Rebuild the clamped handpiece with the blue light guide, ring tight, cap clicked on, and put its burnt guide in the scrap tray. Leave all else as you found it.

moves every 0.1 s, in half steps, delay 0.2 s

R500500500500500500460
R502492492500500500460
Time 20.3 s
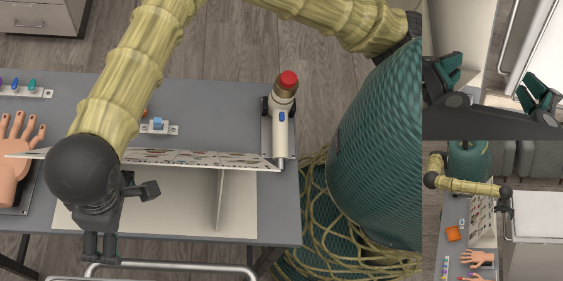C563 R462676296500600501488501401112e505634408

R504478482498500500460
R510456468498500502464
R516436456
R524420456500498500500
R530408464
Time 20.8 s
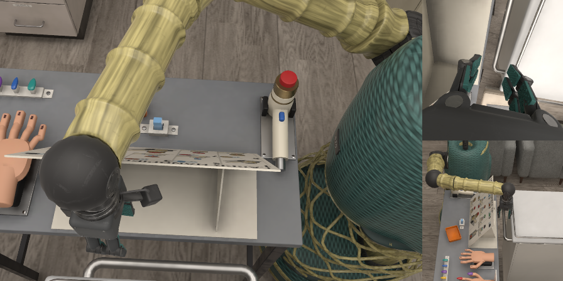C563 R464667290500600500488500401054e507630402

R536402484
R540402500e544436488
R546410518500498500500e548426512
R556420538e538440538
R560442558
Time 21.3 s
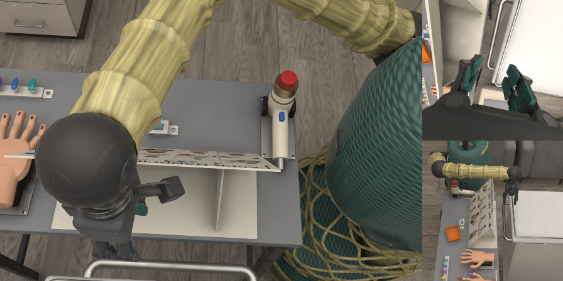C563 R474641287500600500489500401054e517615396

R564464572
R568478580500498500500
R568488582
R566498584
R564504586
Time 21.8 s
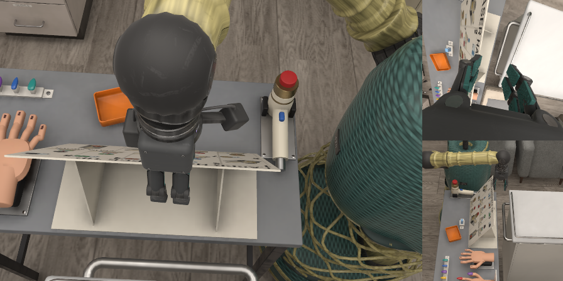C563 R492631306498600499490499400054e523607419

R566508586502498496500
R564512586
R564516586
R564516588
R562518586500498498500
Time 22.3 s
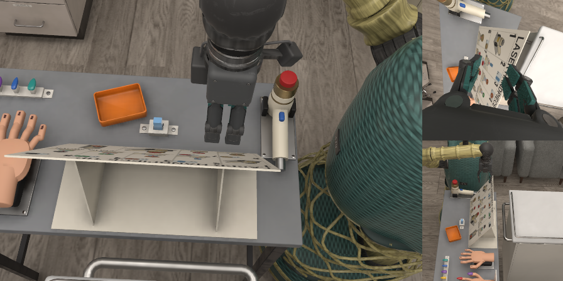C563 R512634331499600500491500400054e529607445

R562520584
R562524586
R560526586
R560532584
R558538582502498498500
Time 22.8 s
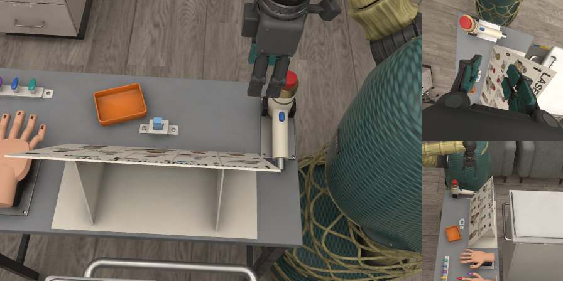C563 R527639352499600499492499400054e538612470

R554550576
R550562568
R540570554
R526574536
R512562516
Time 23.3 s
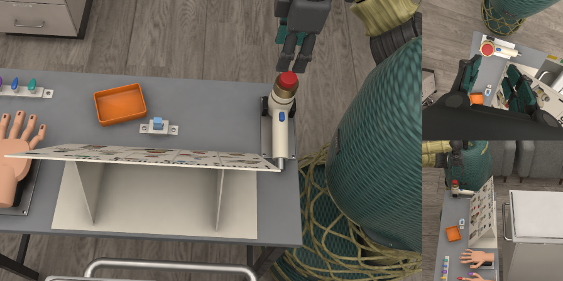C563 R541653372499600500493500400054e547621490

R504544504
R500524500500498500500
R500510500
hold
hold
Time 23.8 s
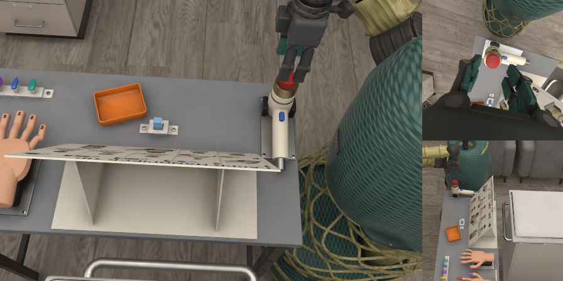C563 R543664374500600500494500400054e547625494

hold
R504512500
R508524500
R510532500500498500500
R510534500
R506530500
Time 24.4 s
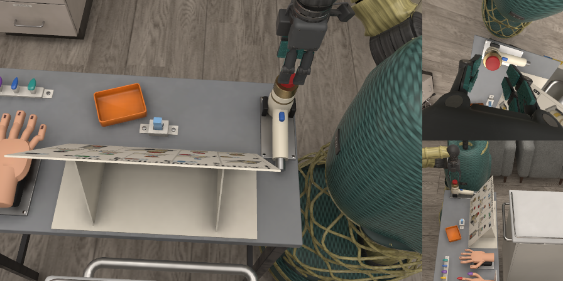C563 R544667374500600500494500400054e546627494

R502526500
R500520500
R500512500
hold
hold
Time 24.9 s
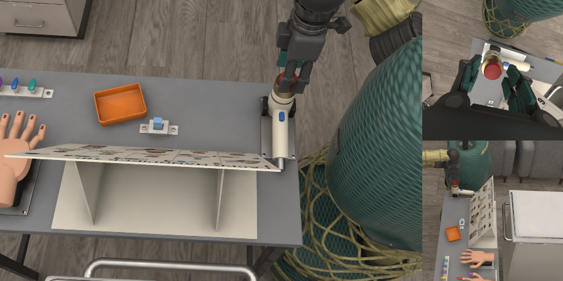C563 R545675375500600500495500400054e545629495

R500500498500498500469
hold
hold
hold
hold
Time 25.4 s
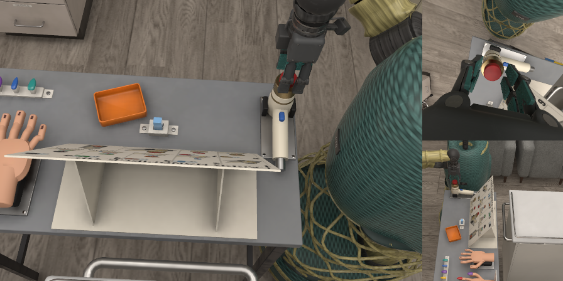C563 R545675374500600500496500400033e545629495

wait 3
R500490500
R500482500
R500478500
R498478500
R482484502
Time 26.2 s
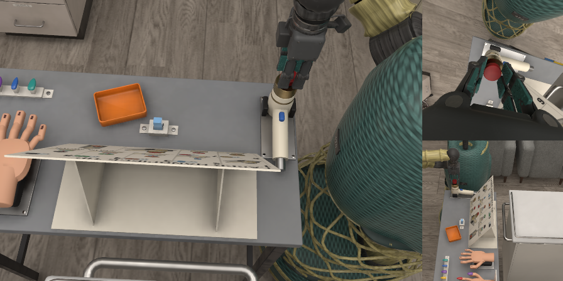C563 R545672375500600500496500400033e546628495

R464494506
R438514512
R418530516
R408540518
R404546518
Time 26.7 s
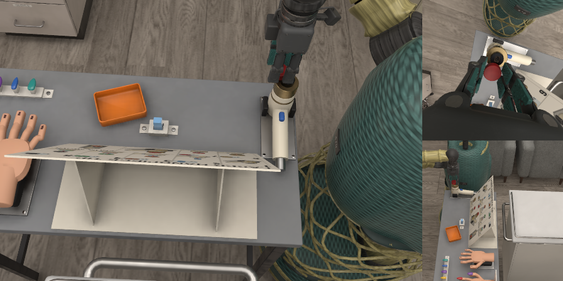C563 R535672377500600499496499400033e544633497

R408550518502502502500
R412556518e476548506
R416564518
R426572516
R446574510
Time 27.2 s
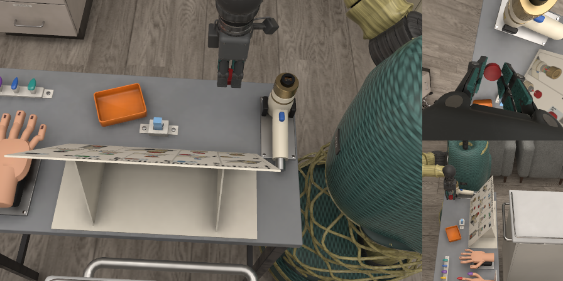C563 R510686382501600500495500400033e537646498

R468572506
R486556502
R498536500
R502516498
hold
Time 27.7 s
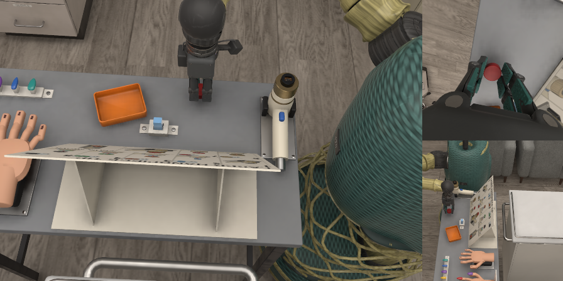C563 R499704384500600500495500400033e535654500

hold
R500506500
R500512500
R500512500
R500506498500500500521e496512502
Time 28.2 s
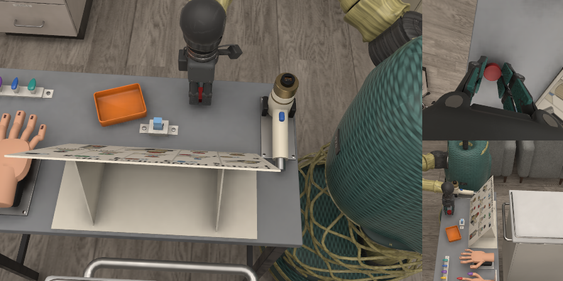C563 R499706384500600500495500400033e534655500

R500502498e496510500
hold
hold
hold
hold
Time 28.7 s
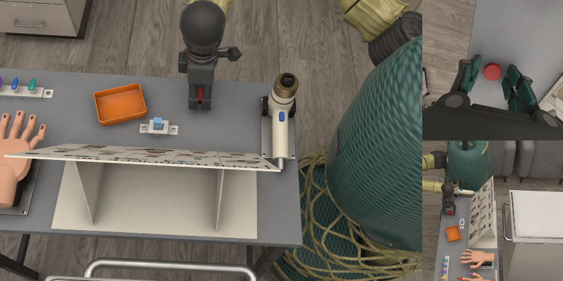C563 R499707384500600500495500400054e534656500

R500482500500504500500
R502462500500514500512
R506448498500548500500
R512446496500584500500
R520450494500600500500
R526452494500602500500e526444496
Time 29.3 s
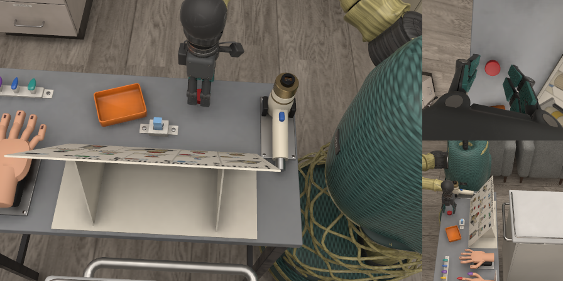C563 R500699384500600500469500405066e537648499

R532456492500600498500
R536462492498600498500
R540466490498600500500
R542466492500600500500
R542468490500600498500e542442490
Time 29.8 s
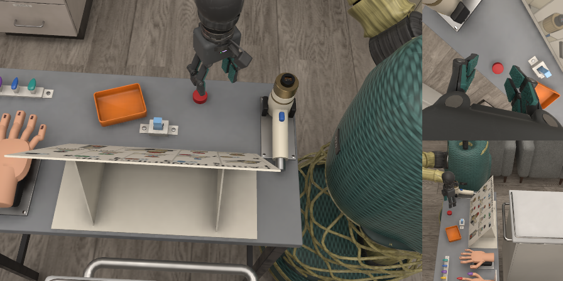C563 R508687382500600500404500472066e546631498

R544470490500600498500e544444490
R546474490500600498500e548442490
R548474490500602500500e554438488
R548474488500602500500
R550474488498602498500
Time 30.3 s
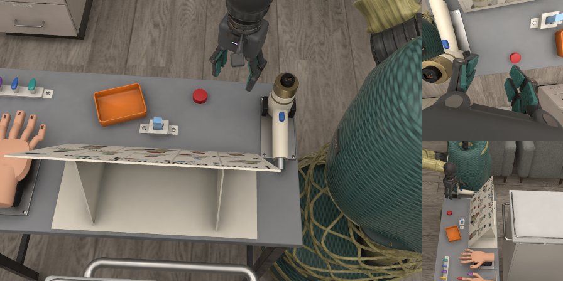C563 R520679380500600500422500563066e559614494

R550476488498604498500
R550478490500604498500
R550478488500606498500
R552478488500606500500e584438468
R548490490500600500500e572452472
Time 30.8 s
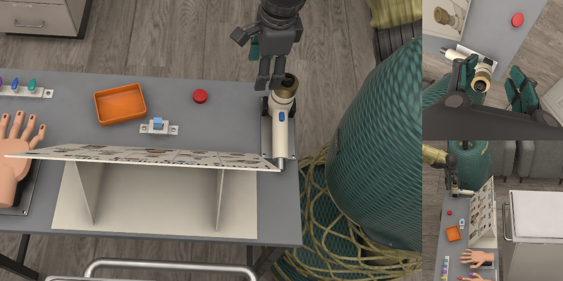C563 R534673377500600500511500599066e580596488

R542510492500590498500e540476484
R528530494500568498500e494504502
R512546496500534498500e450530518
R502548500e434540522
R500538500500500500500e450532516
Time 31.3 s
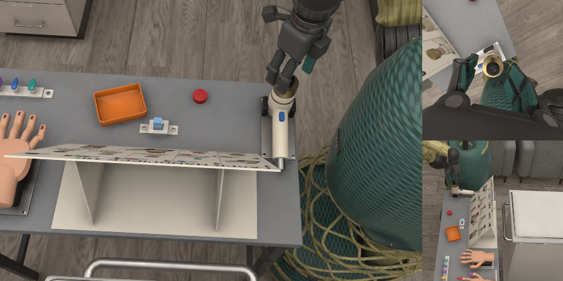C563 R545676374500600500579500561066e585592485

R500520498500500500472e472518510
R502508498e488510506
R500502500e496504504
hold
hold
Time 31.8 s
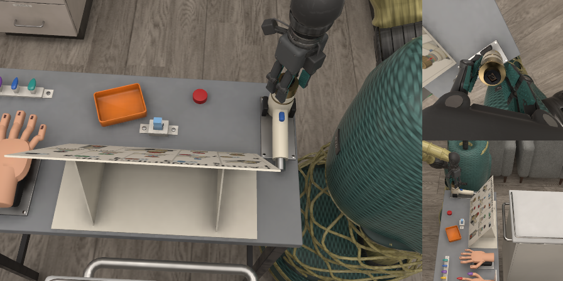C563 R545682374500600500580500560048e578597487

R502500502500500500500
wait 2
R500502502500484500500
R498502504500464500500
R500502502500434500500
R500502502500408500500e448548522
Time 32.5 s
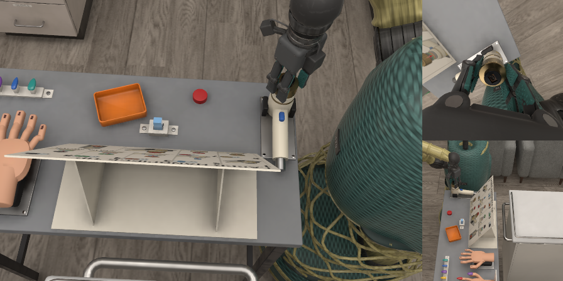C563 R545682375500600500572500570047e576599489

R502502502500396500500
R502502502500394500500e442556520
R502502502500394500500
R502502502500396500500
R502502502500394500500e448554510
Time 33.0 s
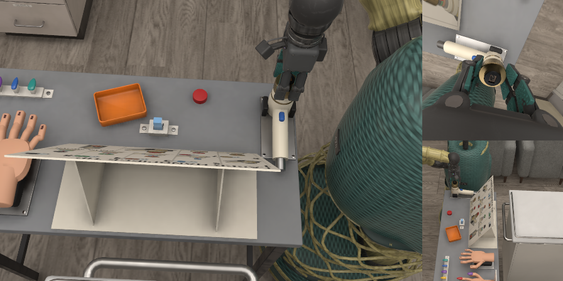C563 R544682375500600500487500599047e562612494

R502502502500396500500
R502502502500396500500e450556506
R502502502500396500500
R502502502502396500500e452554500
R502502502502394500500
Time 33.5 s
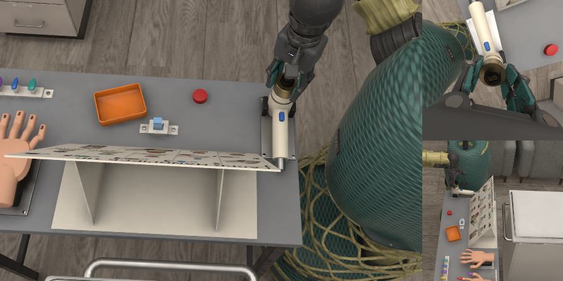C563 R545682374500600500410500544047e549626496

R502502502502394500500
R502502502502396500500e452554492
R502502502500394502500
R502502502500396500500e454558488
R502502500502396500500
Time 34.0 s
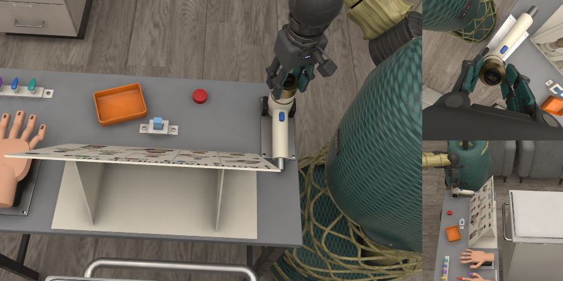C563 R545682374500600500414500448047e536640494

R502502500500394500500e456560484
R502502500500394500500
R502502500500394500500e454566476
R502502500500394500500
R502502500500396500500e456566468
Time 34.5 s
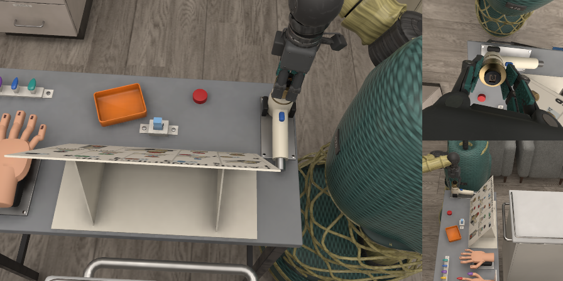C563 R545681374500600500496500400047e524656489

R502502500500396500500
R502502500500402500500e458568462
R502502502500438500500
hold
R502502502502496500500
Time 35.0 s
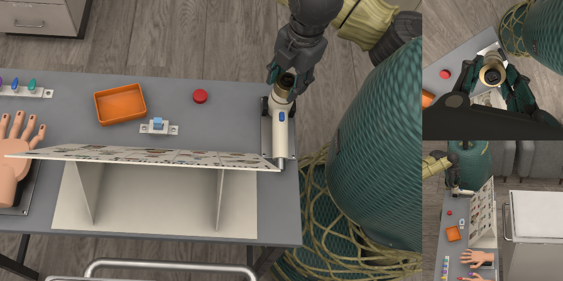C563 R545681374500600500572500431047e514672481

hold
R500500500500500500500
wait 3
R500502500500500500513e506492506
R502502500502502500500e512478516
R502502500502516500500e522462524
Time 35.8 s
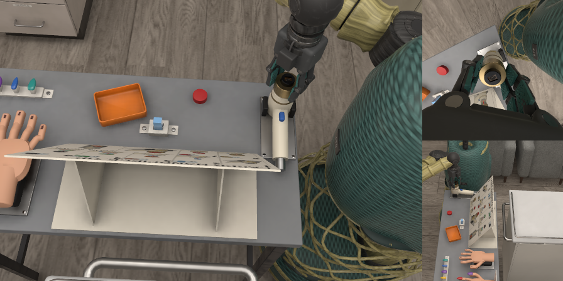C563 R545681374500600499573500431047e514671481

R500498500500534500500e518472518
R500498500498562500500
R500500500500590500500e534448528
R502498500500602500500
R500498498498604500500e544440528
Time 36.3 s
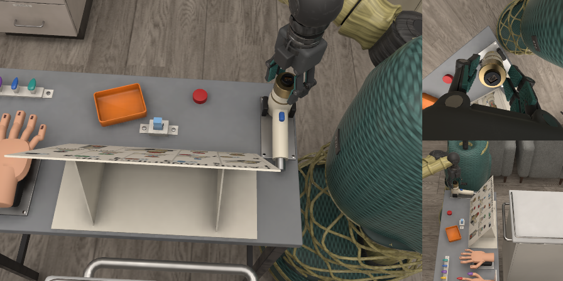C563 R545682375500600500543500410060e521661487

R500498500498604500500
R500498500500604500500e544440520
R500498498500604500500
R500500498498604500500e544448516
R500498500498604500500
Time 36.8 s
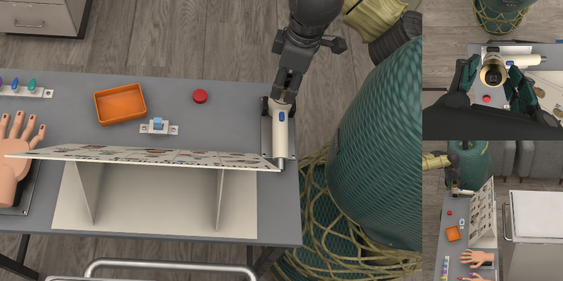C563 R545682374500600501440501420060e533643493

R500498502498604500500e546450512
R500498500500602500500
R500500500500604500500
R500498500500602500500e544452506
R502498500498602500500
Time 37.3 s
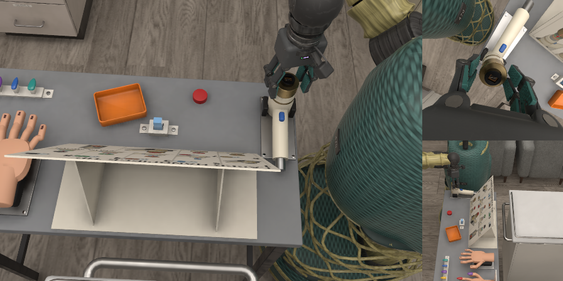C563 R545682375500600501400500498060e546629495

R500500498498604500500
R502498498500604500500e546450496
R500498498500604500500
R498500500500602500500
R500498500500602500500e552450490
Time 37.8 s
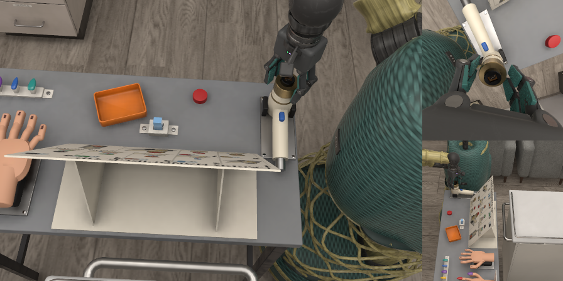C563 R545682375500600500444500583060e558615495

R502498498500602500500
R500500500500604500500
R500498500500604500500e554450482
R500498500500602500500
R500500500500596500478
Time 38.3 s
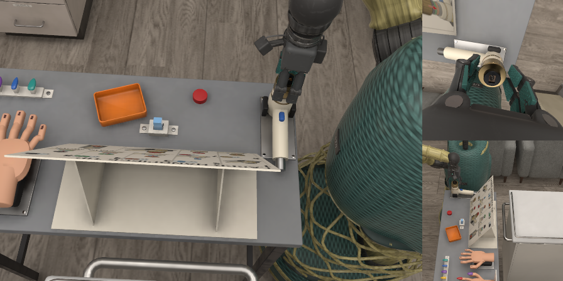C563 R545682375500600500547500588060e573601490

R502498498500562500500e530476486
R500498498500524500500e494506504
R500500502500492500500e470528516
R500500502500466500500e462534520
R500500502500434500500
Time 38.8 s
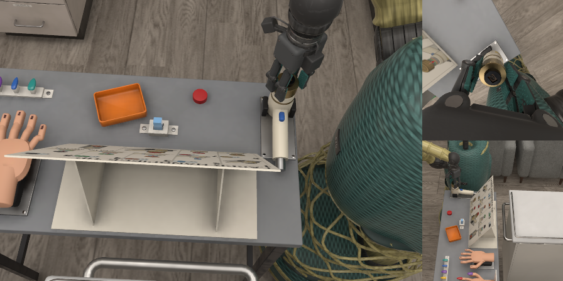C563 R545682375500600500583500556048e577597488

R502500500500406502500e446550522
R502500502500396502500
R502500502500394500500
R502500502500402500500e448552516
R502500502500406500500
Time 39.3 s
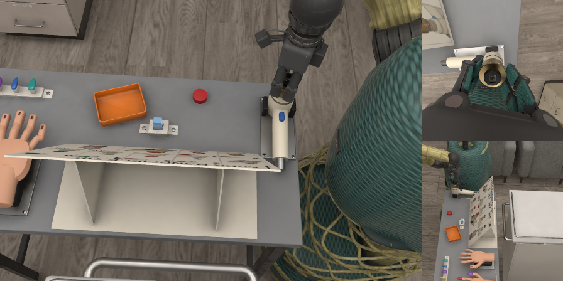C563 R544682375500600500513500599048e564609493

R502500502500406500500e468536508
R502500502500400500500
R502500502500394500500
R502500502502392500500e450554504
R502500500502392500500
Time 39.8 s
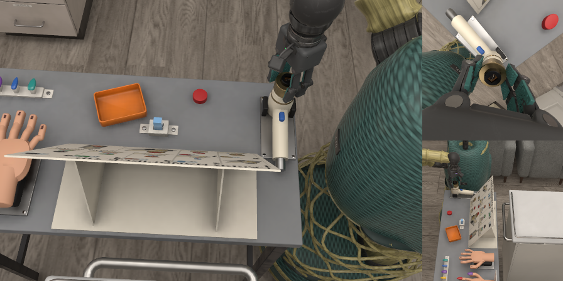C563 R545681375499600500436500577048e554620496

R500500500502394500500
R502500500500394500500e450556496
R502500500500392500500
R502500500500394500500e452558492
R502500500500394500500
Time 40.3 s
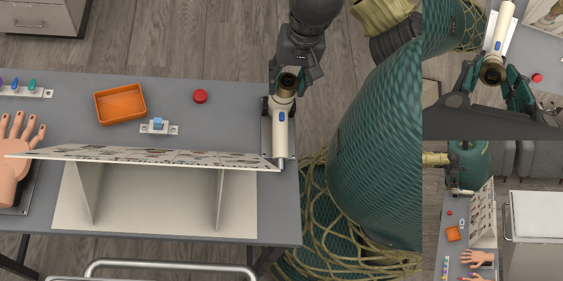C563 R545681375500600500401500487047e540635495

R502502500500396500500e454558486
R502502500500394502500
R502502500500394500500e454562482
R502502500500394500500
R502502500500394500500e454568474
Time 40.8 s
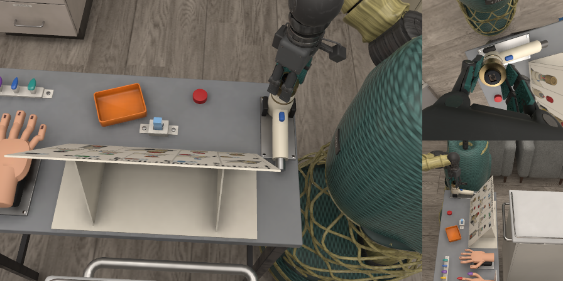C563 R545681374500600500458500409047e528651491

R502502500500396500500
R502502500500396500500e456568466
R502502500500396500500
R502502502500424500500e468556470
R502502502502466500500
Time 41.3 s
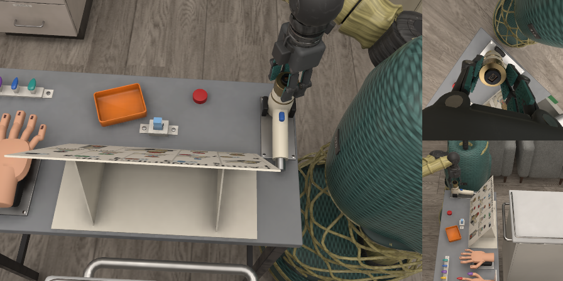C563 R545681374500600500562500422047e516668483

hold
hold
R500500500500500500500
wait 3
R502500500500502500512e506490508
R502502502500504500500e516478518
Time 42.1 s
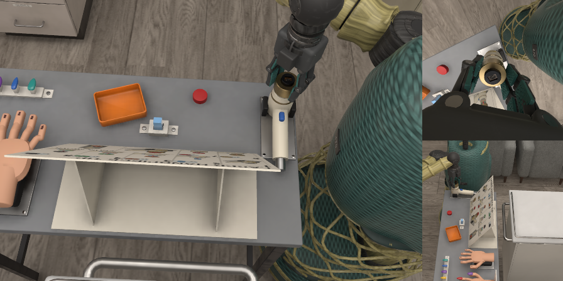C563 R545681374500600500573500432047e514672481

R502502500500516500500e524464524
R500500500500534500500e518472516
R500498498500564498500
R498498500500590498500e534450526
R502498500500602500500
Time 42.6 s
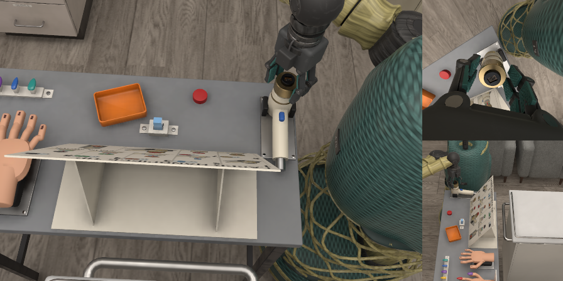C563 R545682374500600500558500419059e519663486

R502498500500602500500
R500498500498604500500e546442526
R500498500498602500500
R500500500500602500500e542446518
R500498498500604500500
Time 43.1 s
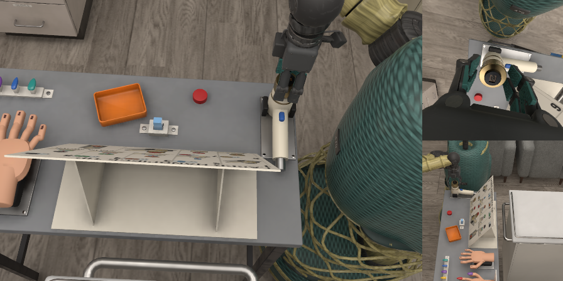C563 R545681375500600500466500406059e531647492

R500498498500604500500
R500498500498602500500e546450512
R500498500498602500500
R500500500500604500500e544450506
R500498500500604500500
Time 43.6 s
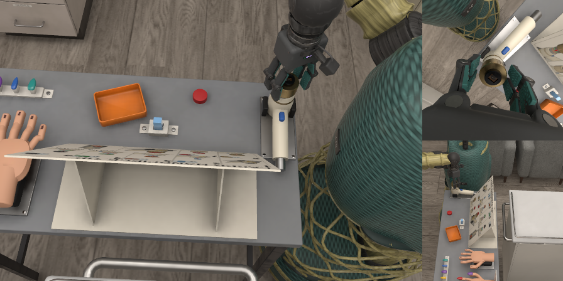C563 R545681375501600500403500477059e543632495

R500498500500604500500
R500498500500602500500e546452498
R500498498500604500500
R500500498500602500500
R502500500500602500500e550452492
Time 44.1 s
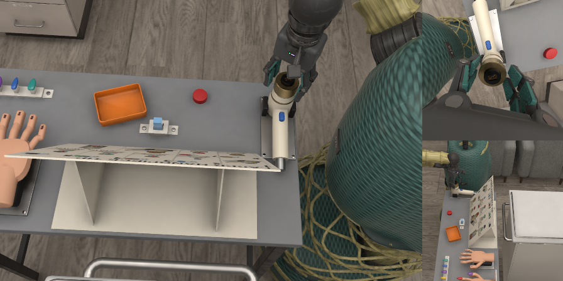C563 R545681375501600500428500569059e556617495

R502498500500604500500
R500498500500604500500e552450486
R500498498500602500500
R500500500500602500500
R500500500500604500500e558450476
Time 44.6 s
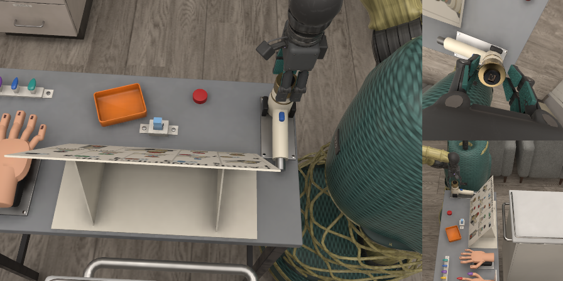C563 R545681375501600500519500598059e571603491

R500498500500598500478
R500498498500562500500e528476486
R500498498500524500500e496502502
R500500502500492500500e470526516
R500500502500466502500e462534518
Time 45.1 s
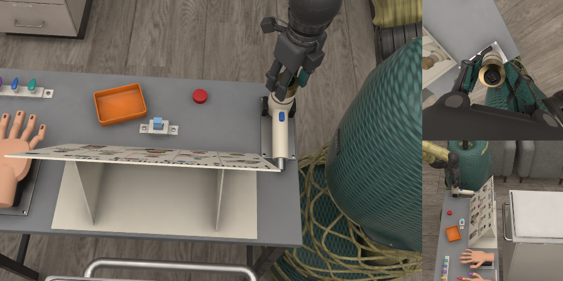C563 R544681375500600500583500556047e580595487

R500500502500434500500
R500500502500406500500e446550522
R500500502500396502500
R502500502500396502500e444556518
R502500502500402500500
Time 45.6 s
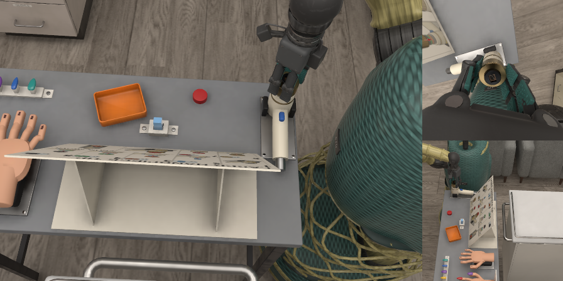C563 R545681375500600500541500591047e568606492

R500500502500408500500
R502500502500406500500e468534508
R502500502500400500500
R502500502500394500500
R502500502500394500500e452554504
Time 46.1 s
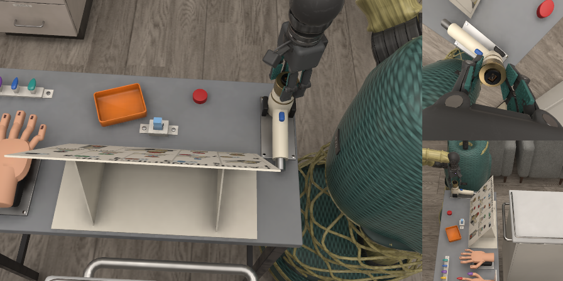C563 R545681375500600500452500588047e556617495

R502500502500392500500
R502500502500394500500e450558500
R502500500502394500500
R502500500502392500500
R502502500500394500500e452558494
